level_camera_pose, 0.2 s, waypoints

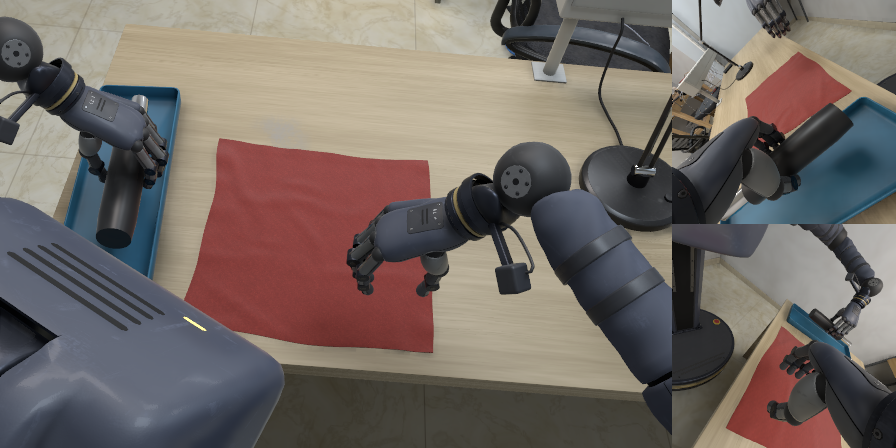R 119 686 415, 0 100 0, -100 0 7, 50, tips 15 14 124, 21 79 126, 4 80 125, -12 80 122, -28 82 110. L -238 733 603, 0 100 1, -100 0 6, 44, tips 16 -17 125, 20 -76 125, 4 -75 126, -13 -73 121, -27 -71 109. Camera 821, 6 81 59, 100 -7 0
R530671354500600500400500507050t500500500i500500500m500500500r500500500l500500500 L440683401500600501400500506044t500500500i500500500m500500500r500500500l500500500

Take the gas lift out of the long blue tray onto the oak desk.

R530672354499600500400499508051i500501500l500499500 L454681398500600500400500507029t500471493i500515497m500509498r500503499
